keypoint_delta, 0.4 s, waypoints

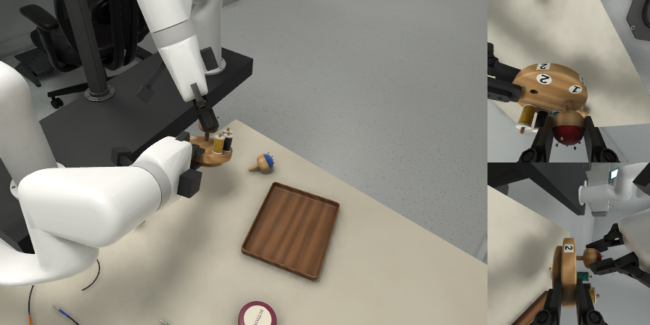R -73 486 496, 32 44 84, 15 -90 41, 18. L -52 467 601, 36 88 -30, -16 37 91, 39. Camera 626, 3 70 71, 100 -5 0

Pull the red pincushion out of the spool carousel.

R500498501503487505497519491 L501492505501497495500501504
